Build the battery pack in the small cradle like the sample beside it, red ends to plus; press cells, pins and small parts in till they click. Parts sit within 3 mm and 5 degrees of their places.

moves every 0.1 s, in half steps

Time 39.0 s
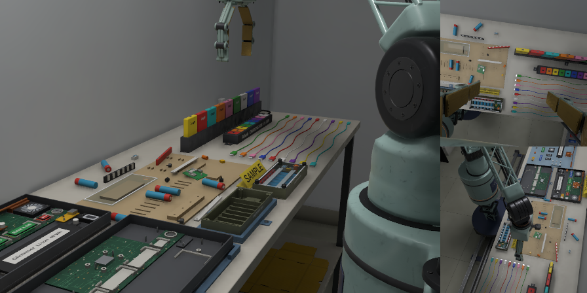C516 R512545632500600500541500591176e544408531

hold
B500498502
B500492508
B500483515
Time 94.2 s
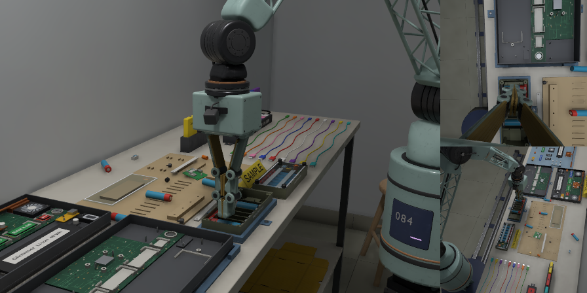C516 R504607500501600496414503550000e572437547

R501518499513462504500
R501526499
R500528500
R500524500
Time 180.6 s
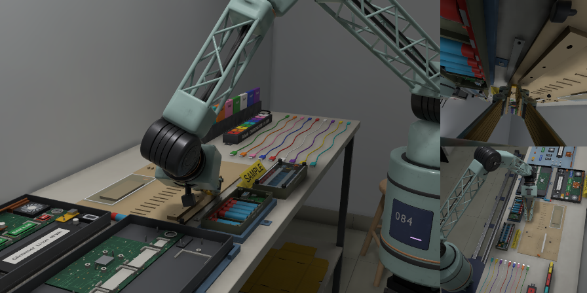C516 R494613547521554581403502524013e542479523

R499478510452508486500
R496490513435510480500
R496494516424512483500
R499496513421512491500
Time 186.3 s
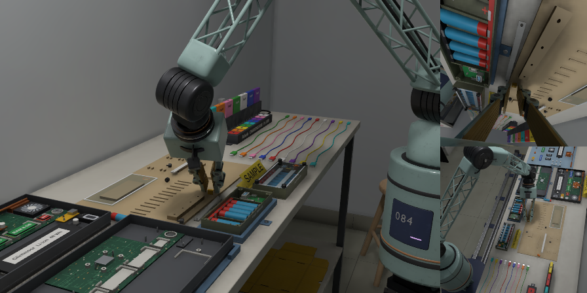C516 R495612550516577562403500524018e551460537

hold
hold
hold
hold
hold
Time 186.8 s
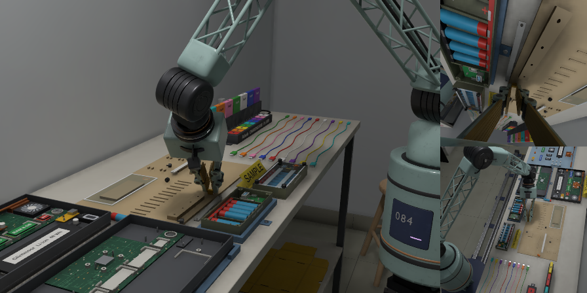C516 R495612550516577562403500524013e551460537

R501482499
R509462494500502500500
R534458475500508500500
R560468452500514500500
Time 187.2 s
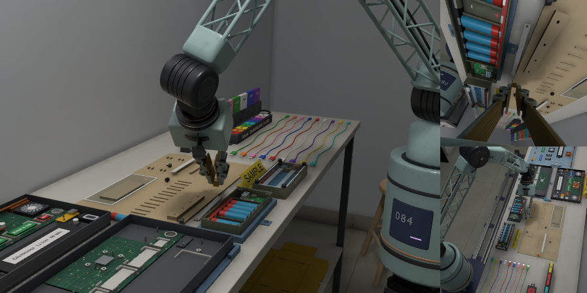C516 R500605546517577561404500527013e555455537

R571476441501516499500
R572482445501518496500
R560490455501516496500
R544496468499514496500
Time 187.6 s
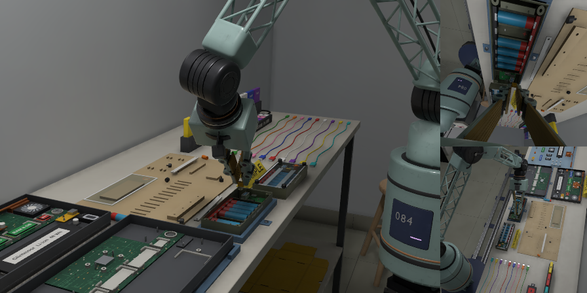C516 R514601535523576560407499537013e562452532

R530506476499510496500
R517514486
R510518493499504499500
R506516497
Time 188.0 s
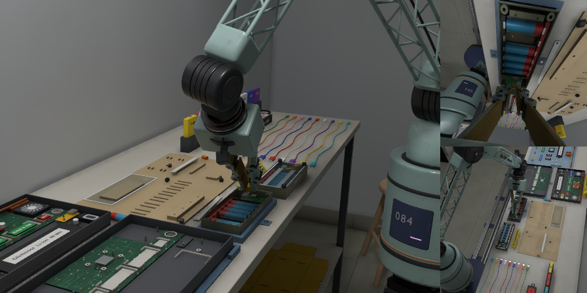C516 R518604532526576559409500541013e562454530

R501512499
R500510500500500500500
R500508500
R500506500
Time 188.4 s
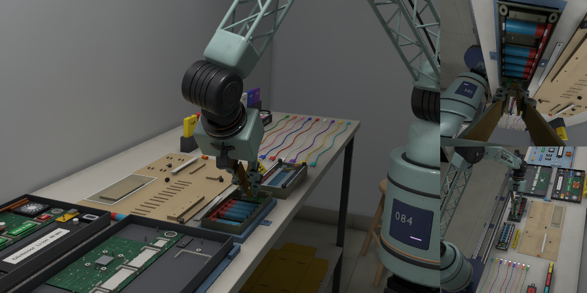C516 R518606532527576559409500541013e561455529

R500504500
hold
hold
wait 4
R500506500
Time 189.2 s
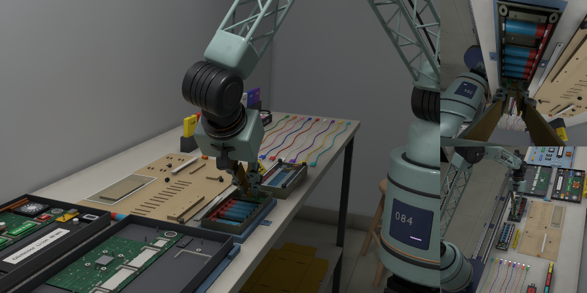C516 R518607532526577559409500541013e560455529

R500512500
R500514500
R500510500
hold
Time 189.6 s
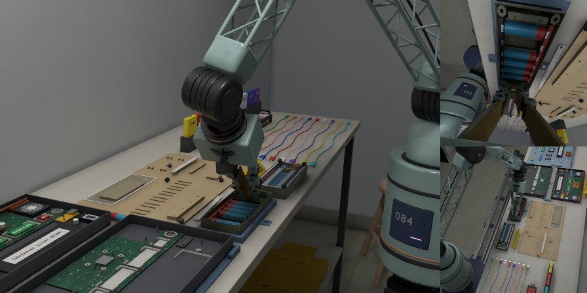C516 R518609532527576559409500541013e559456528

hold
hold
R501504501
R501510501
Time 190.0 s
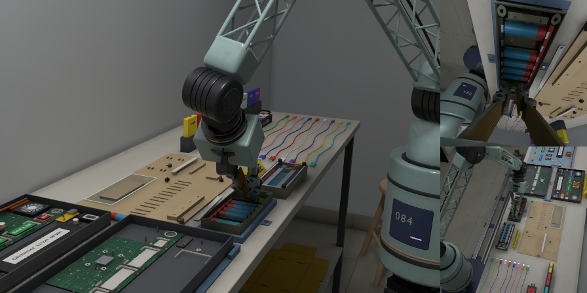C516 R518609532526577559409500541013e559456528

R500512503
R501516504
hold
hold
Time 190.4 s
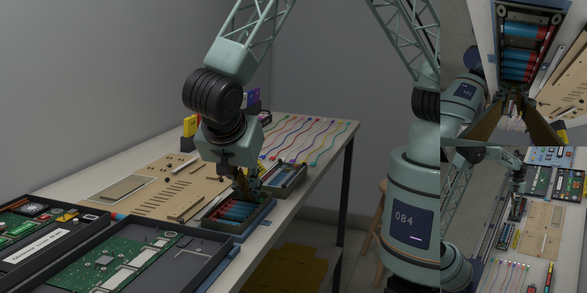C516 R518610532526576559409500541013e559457528

hold
R501508501
R500504500500500500510
R500502500500500500506
hold
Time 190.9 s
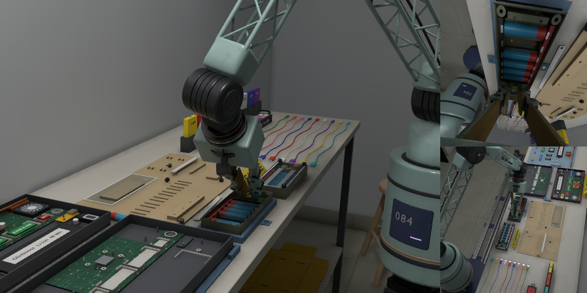C516 R518610532526576559409500541023e559457528

hold
hold
R500502500
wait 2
R497482500
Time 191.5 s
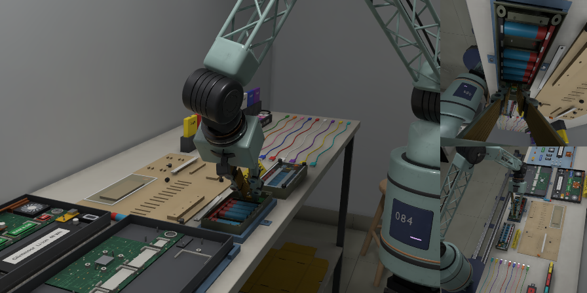C516 R518610532526576559409500541019e559457528

R490462499497502500500
R458464488487504504500
R421480477476504507540
R400496473472504508540
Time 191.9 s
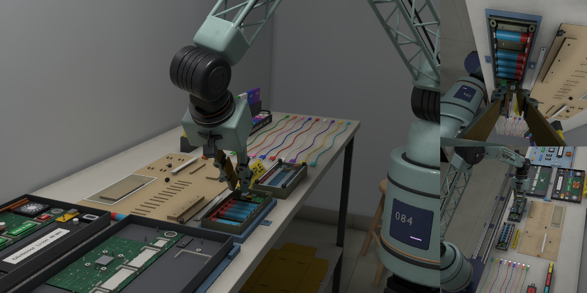C516 R509603530525582551409501542019e559453534

R394504470470504510540
R390508468470504513540
R390508468470504515540
R393508468467502518500
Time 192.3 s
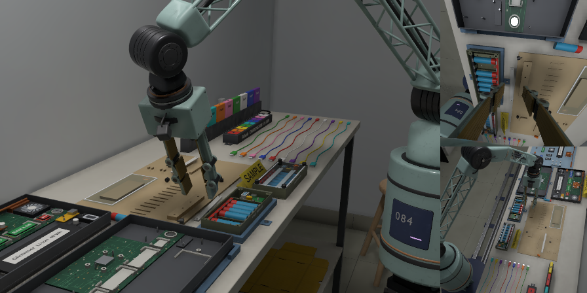C516 R485604523521592532411505545062e551456541

R391508470469502520500
R396508471472502522500
R403510470473502521500
R420506475477502520500
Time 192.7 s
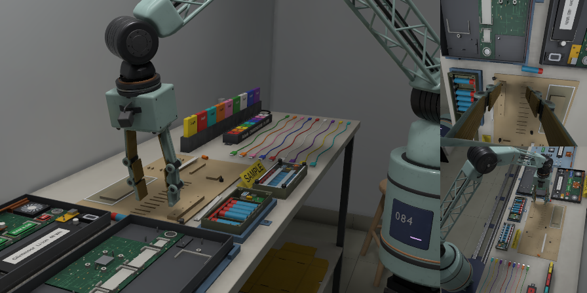C516 R463606516510599512411503546073e545459547

R436504481482502515500
R455502486487500513500
R465506490490500510500
R477508491491500508500
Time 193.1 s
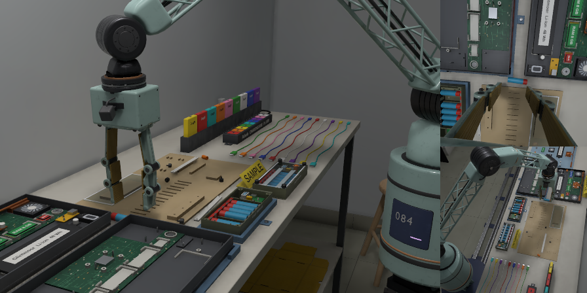C516 R452606513503600503412501547073e543461550

R486510497
R493510499
R496510499497500503500
R499508499
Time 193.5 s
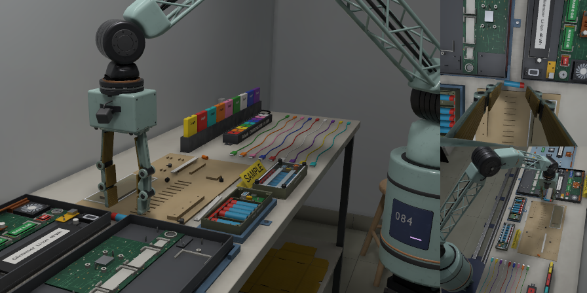C516 R450609512501600500412500547073e542462550

R500506500
hold
R500502500
hold
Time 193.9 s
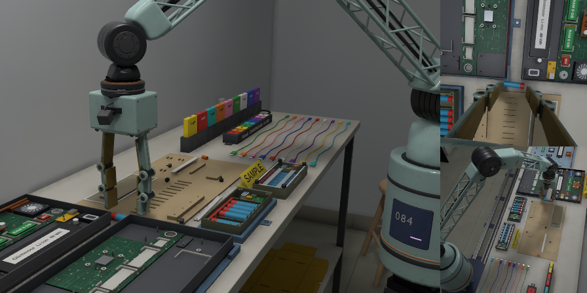C516 R450609512500600500412500547073e542462551

R500502500
hold
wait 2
R500508503
R501518504
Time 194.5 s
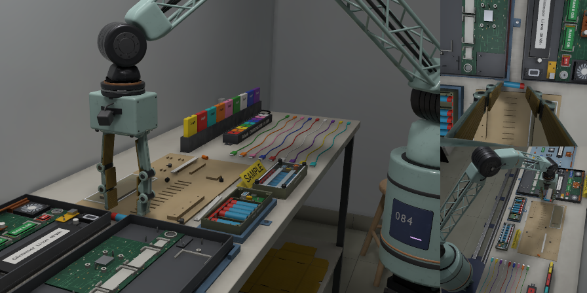C516 R450610512500600500412500547073e542462551

R501522501
R500516500
R500508500
hold
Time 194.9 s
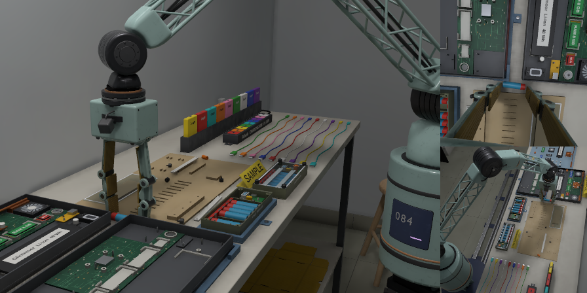C516 R450614513500600500412500547073e540463550

R500500500
R500500500500500500482
hold
hold
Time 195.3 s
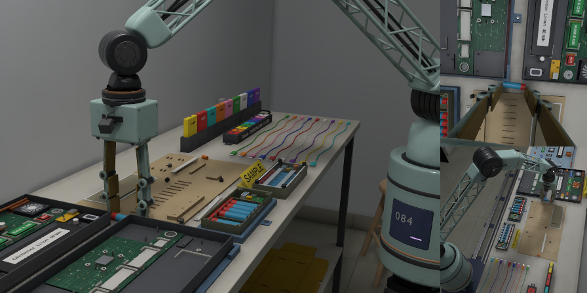C516 R450614513500600500412500547064e540463550

hold
hold
hold
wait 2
R500484503
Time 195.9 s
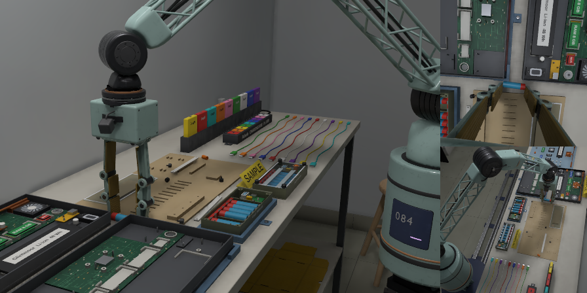C516 R450614513500600500412500547063e540463550

R506470511
R520472534500494500500
R531490554500490500500
R529502550499492499500
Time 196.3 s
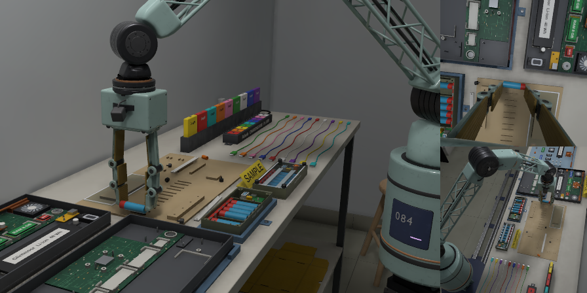C516 R455609521499600499409499542063e545457555

R521508533500494497500
R508514517
R503514506
R500510500
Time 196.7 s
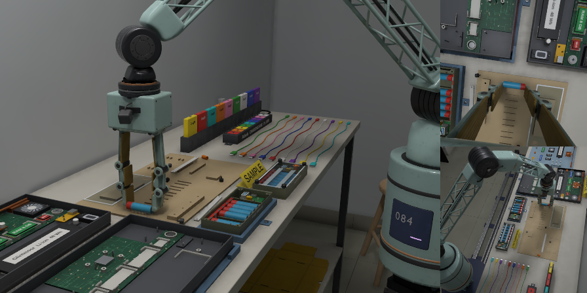C516 R457612524501600499409501541063e545456557

R500504500501500501510
R500500500501500501508
R500500500500500500500
hold
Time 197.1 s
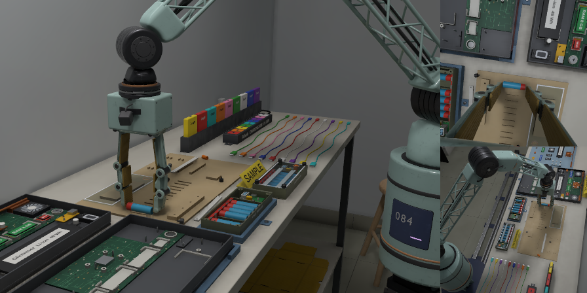C516 R457612524500600500409500541072e545456557

hold
hold
R500486497500486500500
R500474497500470500460
R500478497500450500460
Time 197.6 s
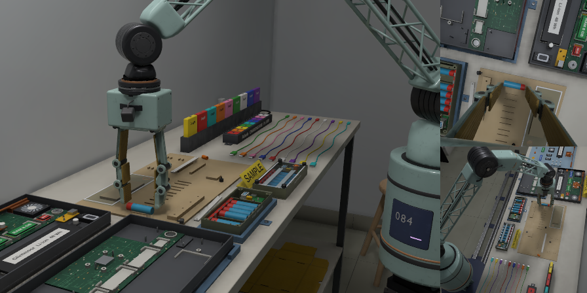C516 R457609524500600500405500530072e546455557

R497494497500432500460
R497500494500422500461
R499498496500422500500
R499498496500422500500
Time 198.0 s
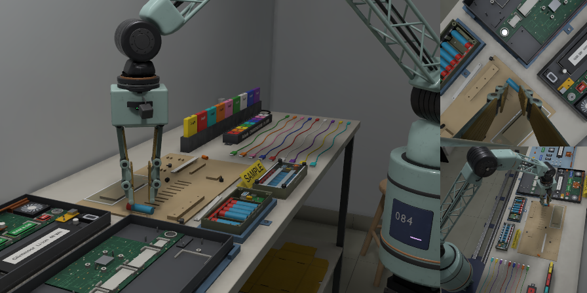C516 R456608523500600500403500474030e546455557

R497498494500424500500
R497498494500430500500
R499498496500438500500
R497500497500450500500
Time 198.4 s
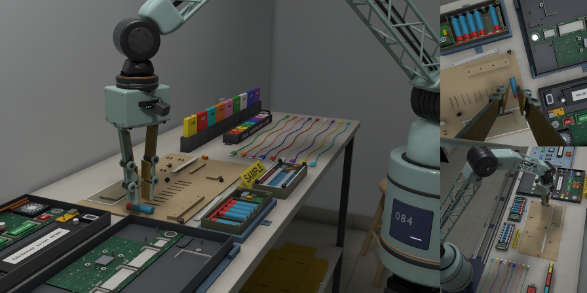C516 R456608522500600500431500428025e546455556

R499500499500464500500
R499500499500474500500
R499498499500480500500
R500500500500486500500
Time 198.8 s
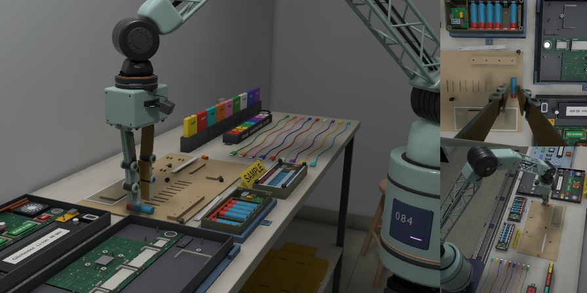C516 R455608522500600500449500414025e546456556

R500500500500490500500
R500500500500492500500
R500500500500492500500
R500500500500494500500
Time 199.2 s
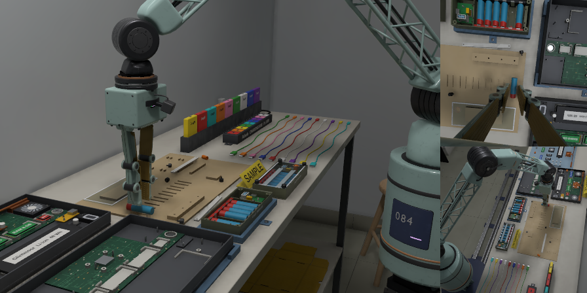C516 R455608522500600500456500410025e546456556

R500500500500494500500
hold
R500502500500498500500
hold
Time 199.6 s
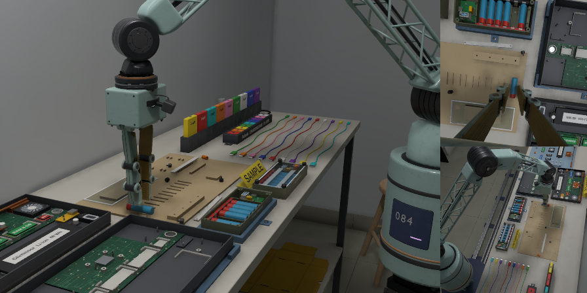C516 R455608522500600500459500409025e546456556

hold
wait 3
R500510500
R500520500500498500500
R500524500
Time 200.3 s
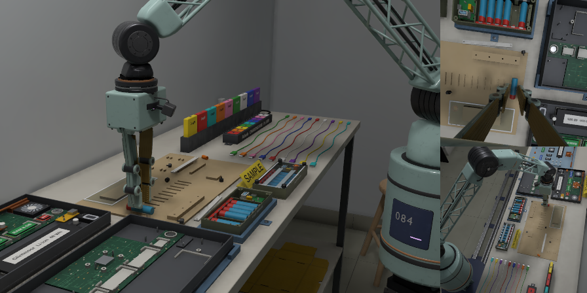C516 R455610522500600500459501409025e545457555

R500518500
R500512500
R500504500
hold
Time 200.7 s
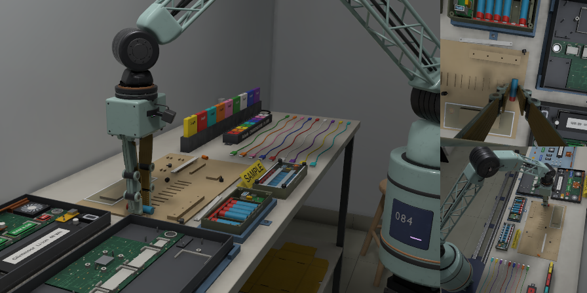C516 R455613522500600500460501409025e544458555

R500498500499500501484
hold
R500500500
hold
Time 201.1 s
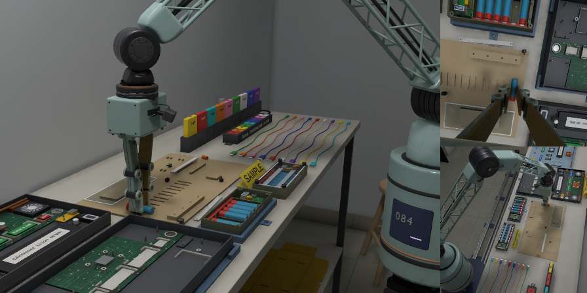C516 R455613522500600500460500409016e544457555

hold
hold
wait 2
R506484497
R517468494
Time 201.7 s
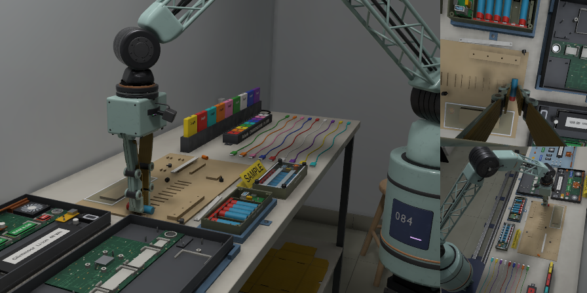C516 R456612521500600500459500409017e545457555

R548466486
R578476476501500499500
R596482469
R602482469
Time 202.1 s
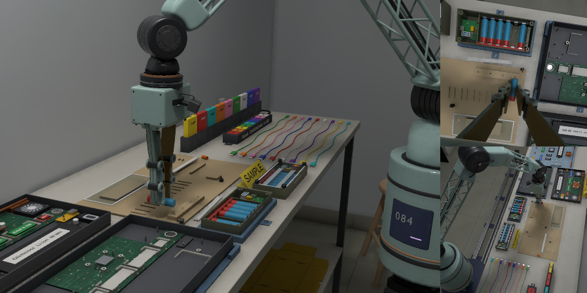C516 R471606517498600500459499409017e556447554

R602484469
R599484469
R592486471
R584486474
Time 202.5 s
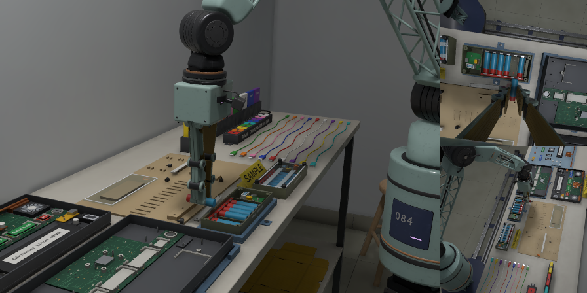C516 R493603510498600500459500409017e570437551

R565490481
R550496485
R533506490
R521514493
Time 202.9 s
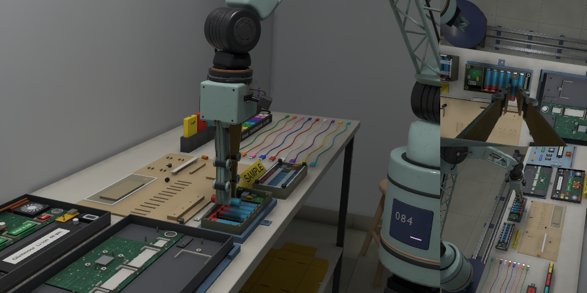C516 R504602507499600500459500409017e576434549

R510516496
R504514499
R500512500
R500508500
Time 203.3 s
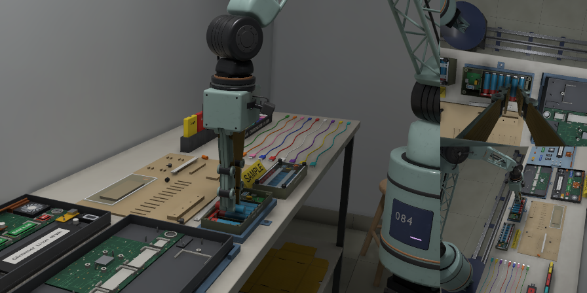C516 R506605506500600500459500409017e575435548

R500506500
R500504500
R500504500
hold
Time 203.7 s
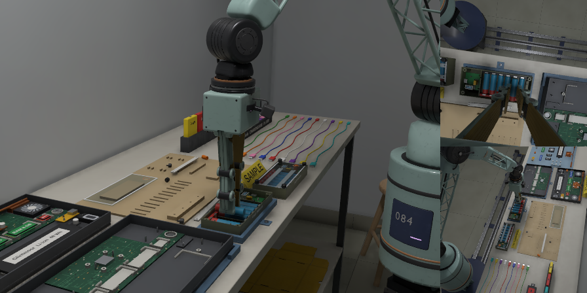C516 R506606506500600500459500409017e574435548

R500502500
hold
hold
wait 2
R500502500497502497500
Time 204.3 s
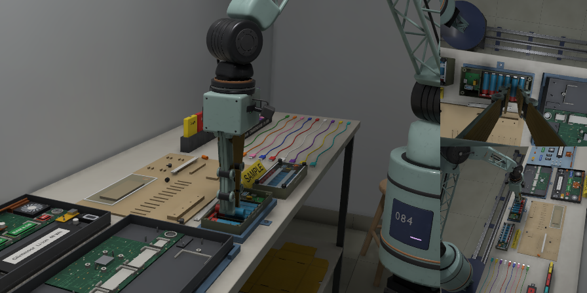C516 R506607506500600500459500409017e574435548

R500506500497502494500
R499514501
R499518499499500499510
R499512499499500501505
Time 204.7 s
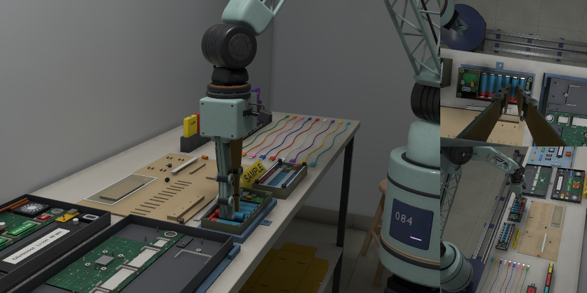C516 R506610506503600499459500409017e571437548

R500502500
hold
hold
hold
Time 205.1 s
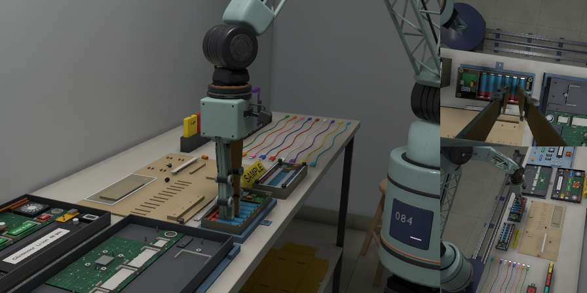C516 R506610506502600498459500409022e572437548

hold
hold
R500494500501516499500
R500490500501536499478
R500492500501556501500
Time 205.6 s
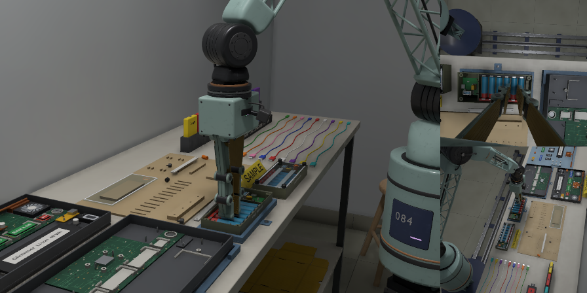C516 R506608506503600499447500415013e572437548

R500498500501570501500
R501502499501576501500
R501502499501576501500
R501500499501578499500
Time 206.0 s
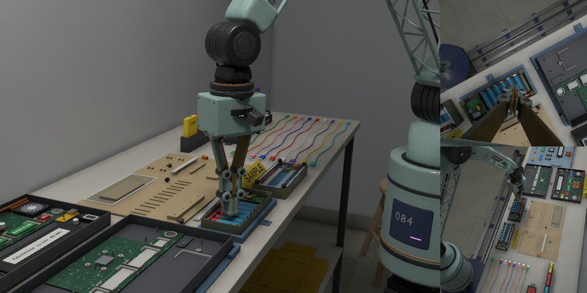C516 R506608506501600499410500457000e573436548

R500500500501576499500
R499500501501576501500
R500500500501576501500
R500502500501570501500
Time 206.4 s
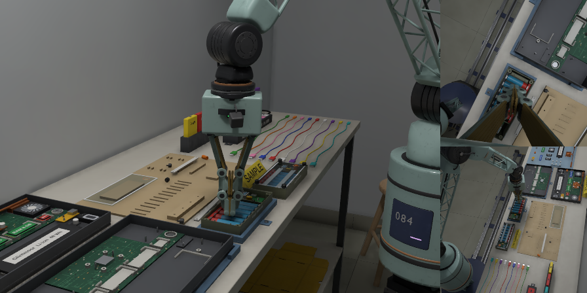C516 R506608506500600499401500515000e573436548

R500508500503556500500
R500516500500532500500
R500524500500510500500
R501524501
